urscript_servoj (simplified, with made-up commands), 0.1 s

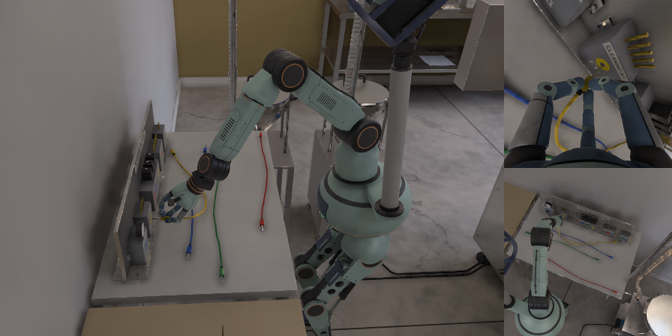R joints -20 36 103 83 -18 -4, 609 154 913, 62 -7 -78, 30 -90 32, 10, tips 0 -15 146, 9 5 144, -12 8 146. Torso joints 282. Base. Camera 437 1266 1856, -7 -82 -57, -100 7 2
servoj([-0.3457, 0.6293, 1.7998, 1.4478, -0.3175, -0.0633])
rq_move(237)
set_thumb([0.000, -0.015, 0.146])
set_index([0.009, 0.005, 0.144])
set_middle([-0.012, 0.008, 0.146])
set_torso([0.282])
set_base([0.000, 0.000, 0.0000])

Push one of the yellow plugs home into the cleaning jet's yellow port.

servoj([-0.3446, 0.6311, 1.7957, 1.4537, -0.3167, -0.0700])
rq_move(255)
set_thumb([0.000, -0.010, 0.144])
set_middle([-0.008, 0.001, 0.143])
